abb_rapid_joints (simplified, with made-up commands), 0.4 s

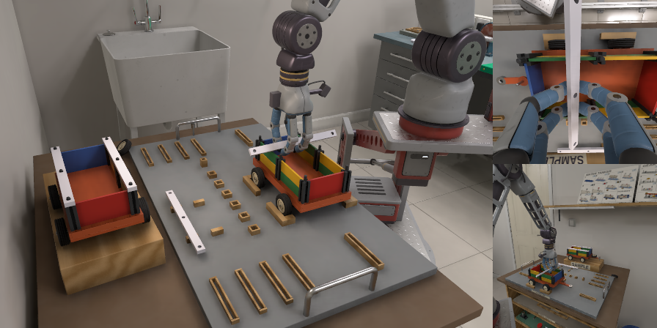R joints 60 23 125 0 33 -90, 495 -379 125, 0 0 -100, 87 50 0, 3, tips 18 -10 146, 18 9 146, -18 9 146, -18 -9 146. Torso joints 416. Base. Camera 1342 -412 546, -87 -7 -48, -8 100 1
MoveAbsJ [60.5,22.6,124.7,0.2,32.8,-90.5], v10, fine, tool0;
g_MoveTo 2.8;
Set_thumb [18.5,-10.1,146.0];
Set_index [18.4,8.7,146.0];
Set_middle [-18.4,9.1,145.9];
Set_ring [-18.4,-9.1,145.9];
Set_torso [415.7];
Set_base [0.0,0.0,0.0];

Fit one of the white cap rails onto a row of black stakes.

MoveAbsJ [60.7,23.8,125.1,0.3,31.2,-90.5], v30, fine, tool0;
g_MoveTo 4.4;
Set_thumb [18.5,-9.9,145.6];
Set_index [18.4,10.6,146.1];
Set_middle [-18.4,10.5,146.1];
Set_ring [-18.4,-10.8,146.1];
